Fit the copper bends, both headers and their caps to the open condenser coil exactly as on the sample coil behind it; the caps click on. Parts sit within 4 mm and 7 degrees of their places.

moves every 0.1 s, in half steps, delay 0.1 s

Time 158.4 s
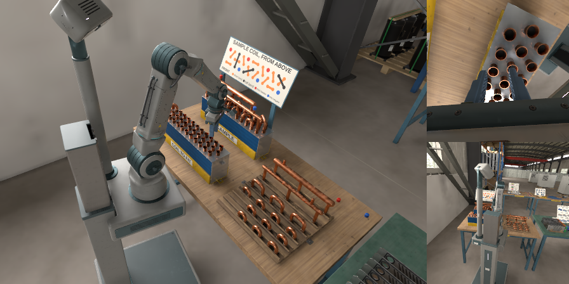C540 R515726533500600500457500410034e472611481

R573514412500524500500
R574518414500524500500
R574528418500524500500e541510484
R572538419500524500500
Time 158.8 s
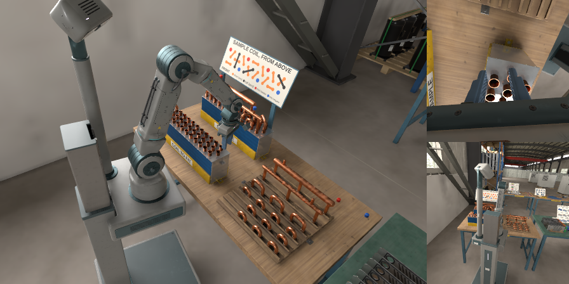C540 R531729515500600500443500418034e476612477

R569550422499524498500
R564560427499524498500
R560566428499524498500
R559570431500522500500
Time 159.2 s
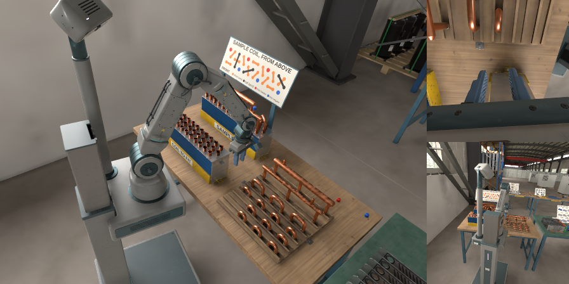C540 R544740500500600500429500429034e488616476

R552578438500518500500
R542586451500512500500
R525586472499506498500
R512580486
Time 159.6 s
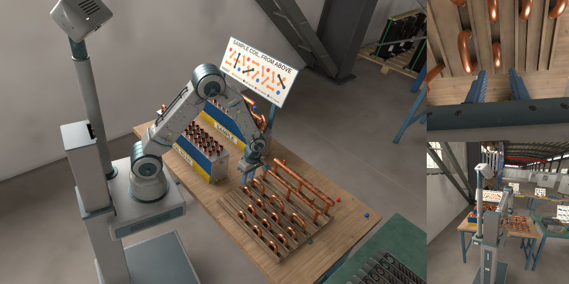C540 R554757488499600501422500438034e503625475

R501558497
R500534500
R500514500
hold
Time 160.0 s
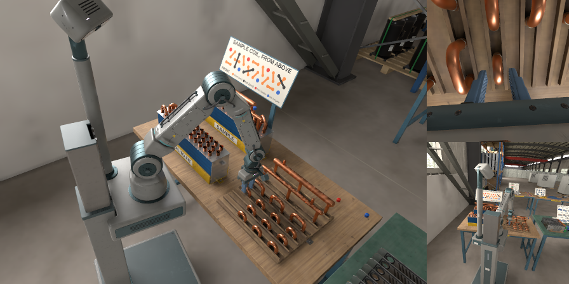C540 R555767487500600500422500438034e512632476

hold
R500500500500500500466
hold
hold
